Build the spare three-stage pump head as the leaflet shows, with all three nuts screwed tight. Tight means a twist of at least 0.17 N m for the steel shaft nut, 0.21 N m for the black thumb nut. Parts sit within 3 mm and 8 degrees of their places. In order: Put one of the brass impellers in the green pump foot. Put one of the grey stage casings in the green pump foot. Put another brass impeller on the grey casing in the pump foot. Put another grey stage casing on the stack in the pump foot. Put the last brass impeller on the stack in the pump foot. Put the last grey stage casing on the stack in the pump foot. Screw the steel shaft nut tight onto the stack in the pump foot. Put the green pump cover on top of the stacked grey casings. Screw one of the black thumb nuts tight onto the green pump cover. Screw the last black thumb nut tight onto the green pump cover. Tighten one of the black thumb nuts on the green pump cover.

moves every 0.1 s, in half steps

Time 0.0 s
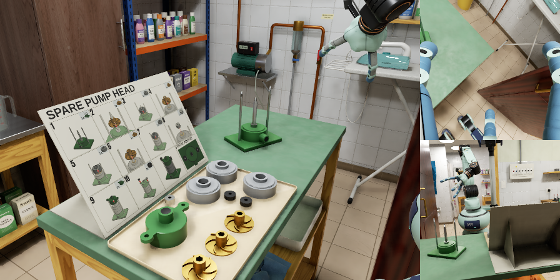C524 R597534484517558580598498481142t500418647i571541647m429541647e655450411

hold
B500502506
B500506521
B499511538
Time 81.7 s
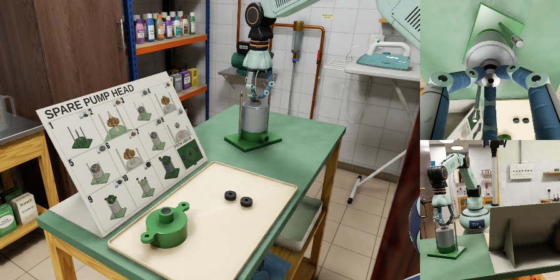C524 R538575524500600500542500409019t500484645i516508646m483510646e589487460

R500502498500502500500t501509496i485494493m514493493
R500502500500512500500t501510495i483493491m516492492
R500502502500534500500t501511495
R500502500500572498500t501510495m516491492
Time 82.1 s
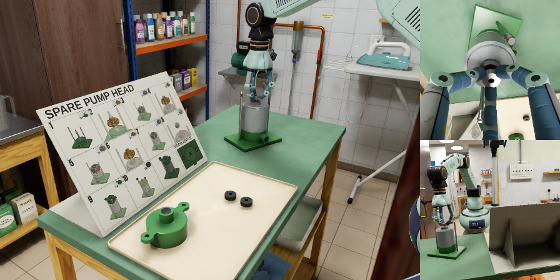C524 R538575525500600500524500403019t500485645i516507646m484511646e589487460

R500502500500602498500t501510496
R498502500500612500500
R498502500500616500500
R498502502500616500500t501510495i482496491
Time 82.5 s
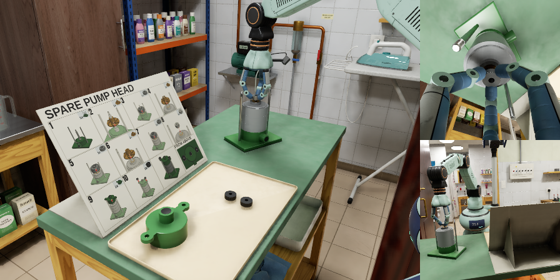C524 R538575524500600500442500418019t500485646i517507646m485511646e589487460

R498502502500618500500
R498502502500618498500t501510495i481497491m513489492
R496502502500618498500
R496502502500616500500
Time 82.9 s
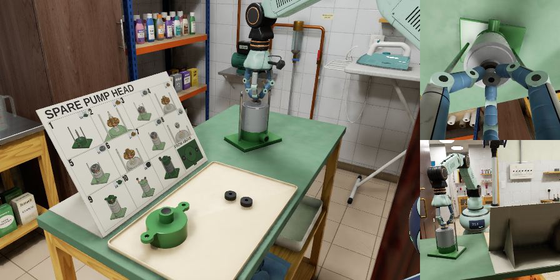C524 R539576524500600500400500493019t500484646i517507646m485510646e589487460

R496502504502616500500
R498502506502618500500t501511495i480497491m513491494
R498502506500618500500t501511495i480498491m512491494
R498502506500616500500t501511495
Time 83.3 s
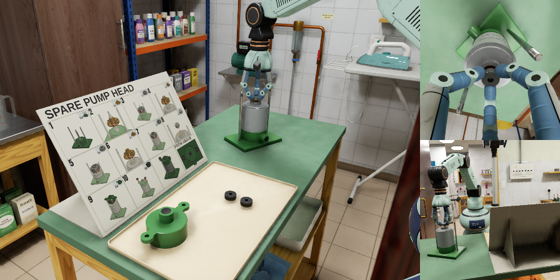C524 R538576524500600500432500573019t500484646i516507646m484509646e589487459

R498502506502616500500t501512494i480498490m513491493
R500502506502618500500t501512494
R502504508500616500500t501512494i481497491
R502502508500616500500t502512494
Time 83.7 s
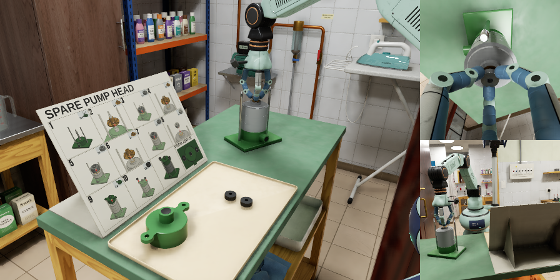C524 R538576524500600500504500600019t500483646i515507645m483508646e589487459

R502502506502616500500t502512494
R504502506502618500500t501512494
R504502504500616500500t501512494m515493493
R504502504500616500500t501512494i482496491
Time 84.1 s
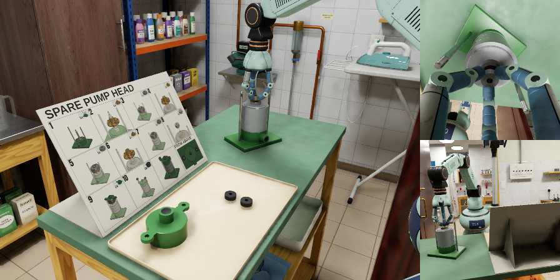C524 R538576524500600500585500552019t500484646i514508645m482508646e589487460

R504502504500618498500t501512495
R504502502500618498500t501511495
R502502502502616498500t501511495m516493493
R502502500502616498500t501511495i483495491
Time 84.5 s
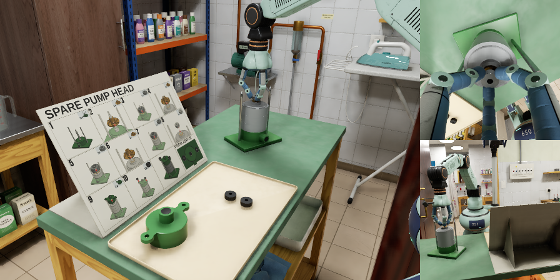C524 R538576525500600500594500466019t500484645i514508645m482509647e589487460

R502502500500600500500t501511495m517493492
R502502500500556500500t501510495i484495492m517493492
Rt501510495
Rt501510495m517493492
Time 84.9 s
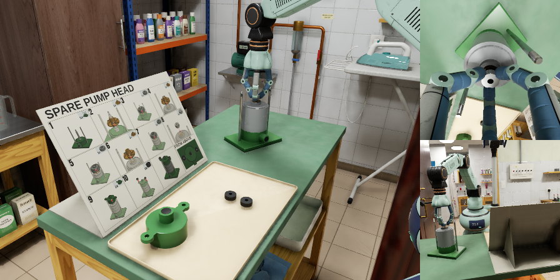C524 R538576525500600500576500435019t500485645i514508645m482509647e589487460

Rt501510495i483494491
Rt501507497i489496495m511495495
R500502500500498500500t500502499i497499499m503499499
R500502500500492500500t500498500i501501500m499501500
R500502500500482500500t500496500i503502500m497502500
R500502500500464500500t500495500i504502500m496502500
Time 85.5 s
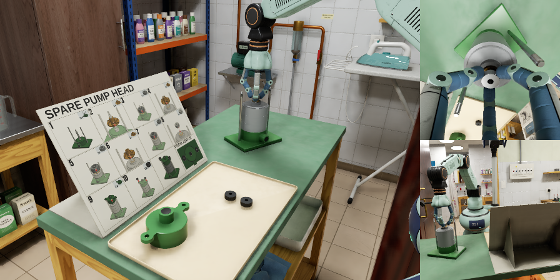C524 R538576525500600500582500442024t500482645i516510646m479511647e589487460

R500502500500428500500
R500500500500396500500t500497500m499501500
R500498500500384500500t500497501i502501501
R500498500500382500500m501500500
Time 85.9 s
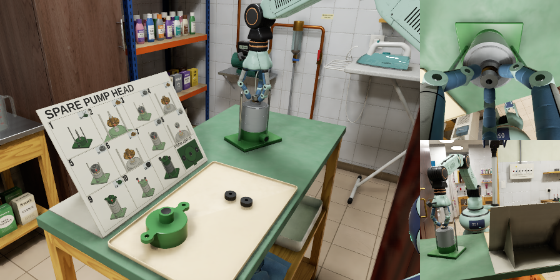C524 R538576525501600500599499516031t500477646i519511646m478512647e589487460

R502500500500384502500t500498501i502501501
R502500500500386502500
R500500500500384500500t500499500i501501500
R498500500500382500500
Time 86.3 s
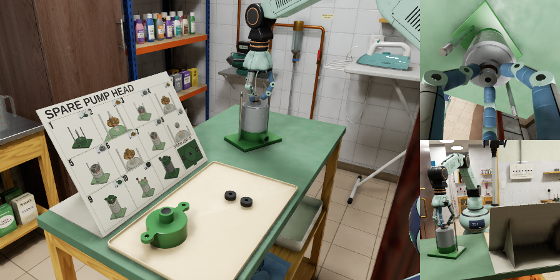C524 R538576525500600501550499586032t500476647i521512647m478512647e589487459

R500500500500384500500
R502500500500384500500
R500500500498386500500
R500500500498384500500
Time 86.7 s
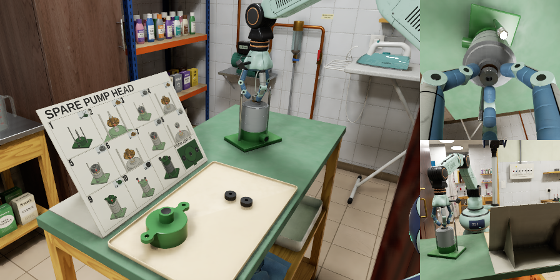C524 R538576524500600500465500593033t500476646i521512647m478512647e589487460

R500502502500384502500
R500500500500386502500
R500500500500384500500
R498500500500384500500
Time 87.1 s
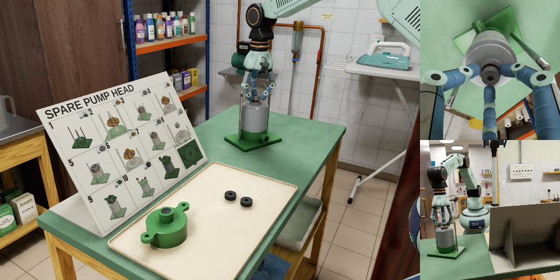C524 R538576525499600500405499532033t500476646i521512647m478512647e590487460

R498500500500382500500
R500500500500382500500
R500500500500384500500
R500500500500384500500
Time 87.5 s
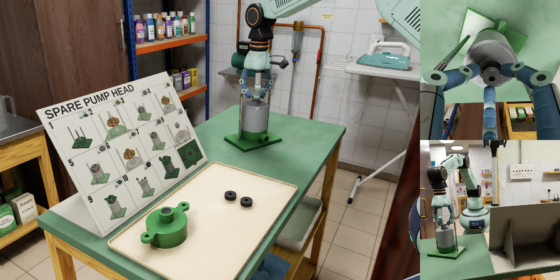C524 R538576525500600500416500446033t500476646i521512647m478512647e589487460

R500500500500382500500
R500500500500384500500
R500500500500382500500
R500500498500384500500
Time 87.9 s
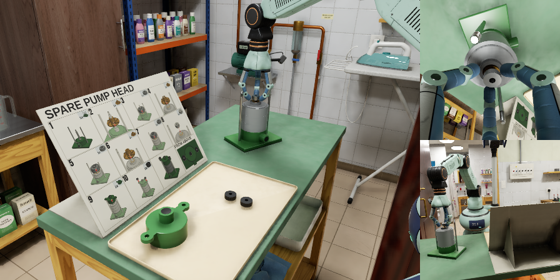C524 R538576525500600500478500402033t500476646i521512647m478512647e589487460

R500500498500386500500
R500500500500400500500
R502500502500442500500
hold
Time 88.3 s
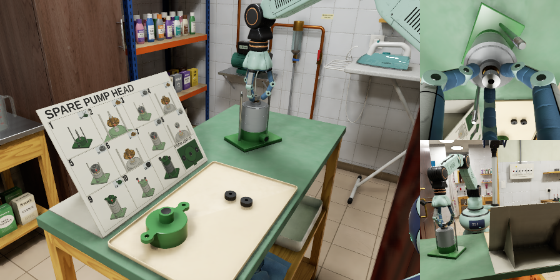C524 R538576525501600500546500411033t500476646i521512647m478512647e589487460

R500500500
hold
Rt500508500i493496500m508496500
R500500500500502500500t500502500i497498499m504499499
R500500500500506500500t500501500i499499500m502499500
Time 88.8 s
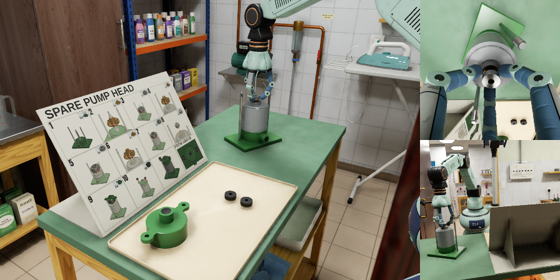C524 R538576525501600500545500411027t500479647i518511647m481510647e589487460

R500500500500514500500t500505500i496497500m501500499
R500500500500532500500t500505500i496498500
R500500500500570500500t500505500
R500500500500602500500t500501499m503498499
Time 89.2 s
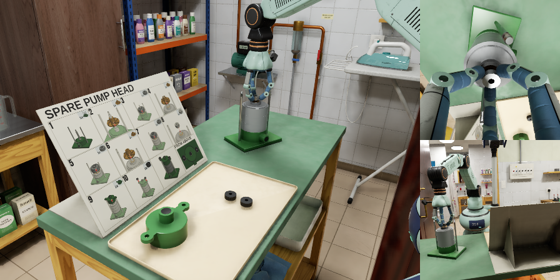C524 R538576525500600500517500401022t500483647i517508647m482511647e589487460

R500500500500614500500t500505497i490496495m509495496
R500500500500616500500t500510495i484492492m515491493
R498500500500616500500t500512494i481491489m516490491
R498500500500616500500t500511495i481493490
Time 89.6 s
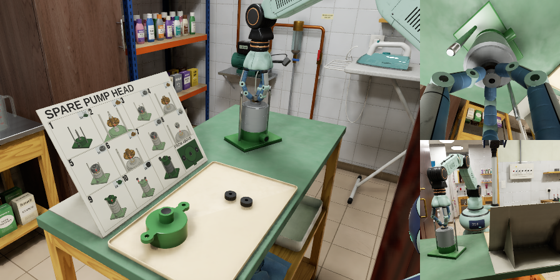C524 R538576525500600500443500418019t500485645i517506647m484510646e589487460

R498500500500616500500i480495490m513491492
R498498500500618500500
R496498502500616500500
R496500502500618500500
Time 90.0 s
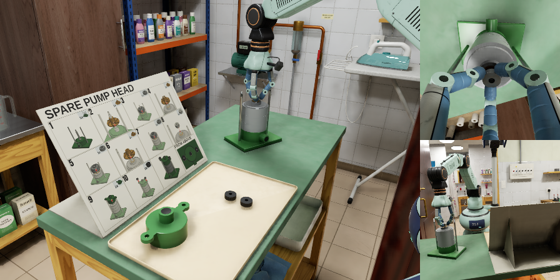C524 R539576524500600500400500492018t500485646i518505646m485510646e589487460

R496500504500616500500
R496498504502616500500i479497490m512491493
R496498504502618500500
R498500506500616500500
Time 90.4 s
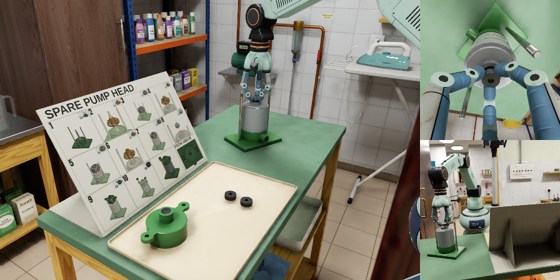C524 R538576524500600500431500573018t500484646i517505646m484508646e589487459

R498500506500616500500
R500498506502616500500
R500498506502616500500i481497491m514493493
R502500506502620500500
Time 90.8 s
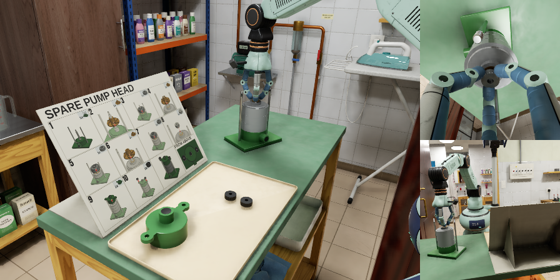C524 R538576524500600500524500597018t500484646i516506646m483508646e589487459

R502500506500616498500
R502498506500616498500
R504500504502616500500
R504500504502616500500t500512494i483496492m517494492
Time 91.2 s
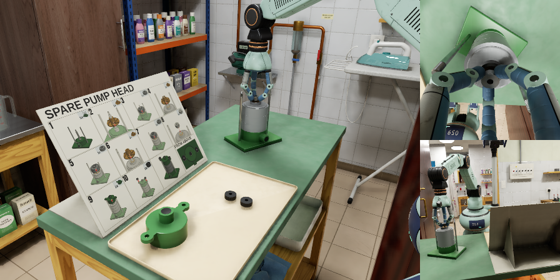C524 R538576524500600500585500552018t500484646i515506646m482507646e589487460

R504498502500618498500
R504500502500618498500
R504500502502616498500
R504498500502602498500
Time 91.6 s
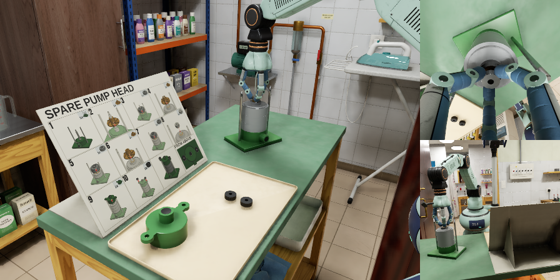C524 R538576524500600500590500456018t500485646i515507646m482508646e589487460

R502500500500558500500
hold
hold
Rt500510495i485495492m515494492
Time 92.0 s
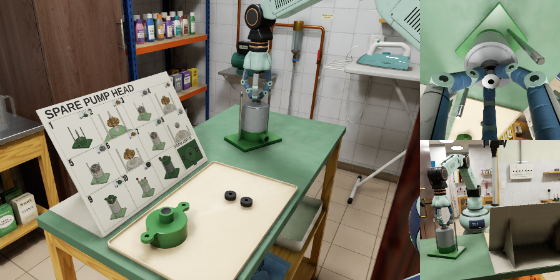C524 R538576525500600500575500434018t500485645i515507646m483509646e589487460

R502498500500494500500t500504498i493498497m507497497
R502498500500484500500t500499500i501500500m499500500
R502500500500470500500t500497500i502501500m498501500
R502500500500436500500t500496500i504502500m497503500
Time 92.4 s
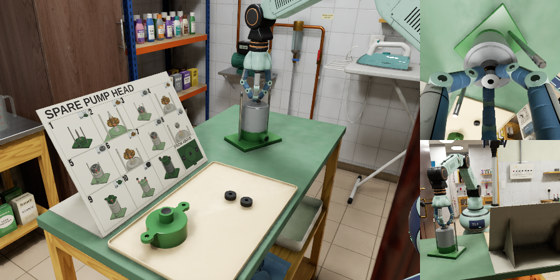C524 R538576525500600500581500441021t500483646i516507647m481509646e589487460

R500500500500402500500t500494500i505504500m497504500
R500500500500386500500t500494500m497504500
R500500500500382500500t500496501i502503500m500501500
R500500500500384502500
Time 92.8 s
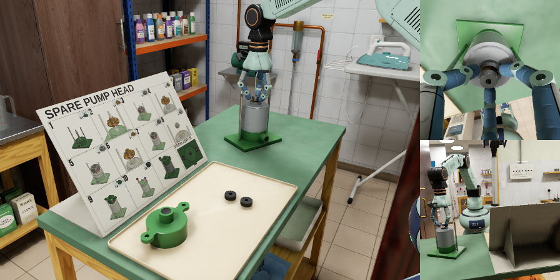C524 R538576525501600500598499521033t500476646i521511647m478513647e589487460

R500500500500382502500
R500500500500384500500
R500500500500384500500
R500500500500382500500
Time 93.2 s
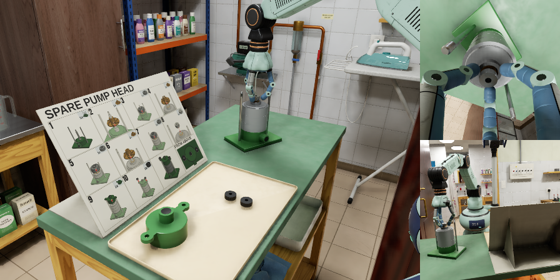C524 R538576524500600501555500584032t500476647i521512646m479512646e589487460

R500500500500384500500
R500500500498382500500
R500500500498384500500
R500500500500386502500
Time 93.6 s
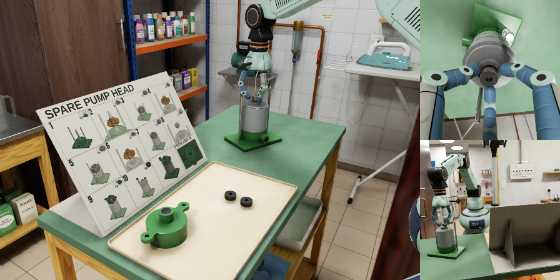C524 R538576524500600500458500591032t500476647i521512646m479512646e589487460

R500500500500386502500
R500500500500382500500
R500500500500382500500
R500500500500384500500
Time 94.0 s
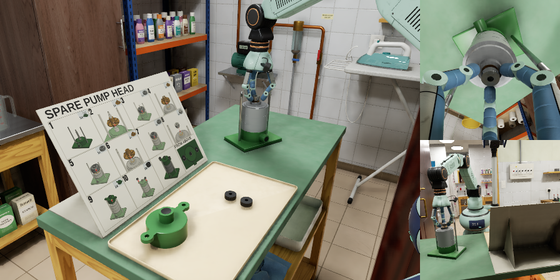C524 R538576524500600500406500535032t500476647i521512646m479512646e589487460

R500500500500386500500
R498500500500384500500
R500500500500384500500
R500500500500384500500
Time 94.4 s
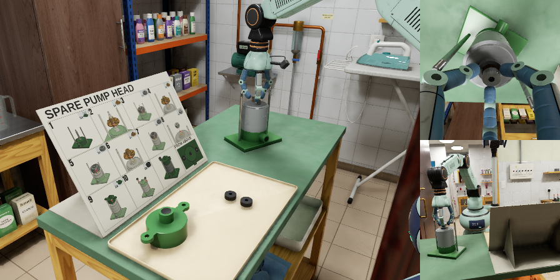C524 R538576524500600500420500441032t500476647i521512646m479512646e589487460

R500500500500384500500
R500500500500384500500
R500500500500384500500
R500500500500384500500
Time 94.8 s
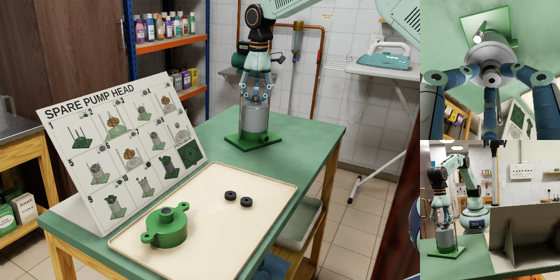C524 R538576525500600500494500400032t500476647i521512646m479512646e589487460

R500500500500390500500
R500500500500432500500
R500500500500478500500
hold
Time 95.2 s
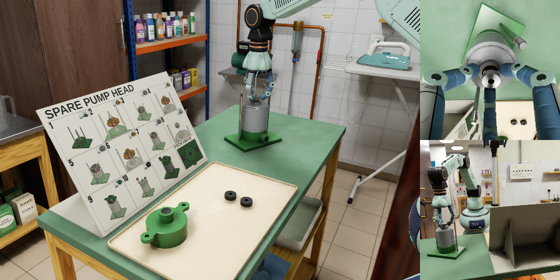C524 R538576525501600500546500411032t500476647i521512646m479512646e589487460

hold
R502500500500502500500t500511500i490495500m510494500
R502500500500506500500t500504499i496498499m504498499
R500498500500512500500t500504500i497498500m503498500
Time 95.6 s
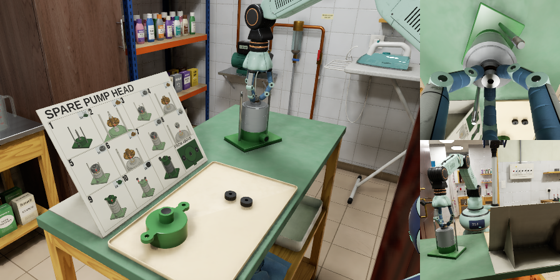C524 R538576524501600500543500409023t500482647i517509647m482510647e589487460

R500500500500524500500t500502499i498499499m503498498
R500500500500560500500t500507498i492495497m509495496
R500500500500598500500t500512495i486492493m515491493
R500500500500614500500t500512495i484492492m516490492
